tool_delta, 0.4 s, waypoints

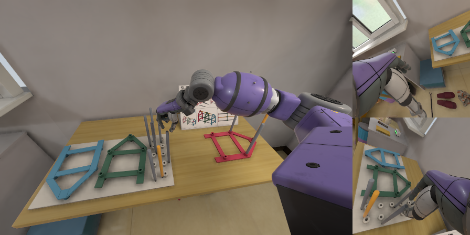R -37 337 367, -4 100 2, -90 -4 43, 11, tips 15 28 125, 15 65 125, 7 43 74, -10 40 66. L -505 225 -153, 0 100 0, 56 0 -83, 96, tips 15 12 123, 21 -106 124, 4 -106 125, -13 -107 122. Base. Head -34 38. Camera 591, 0 62 79, 100 0 0

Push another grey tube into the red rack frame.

R499499507500500500501i500500500m500500500r500500500 L500500500500500500500 B500500500
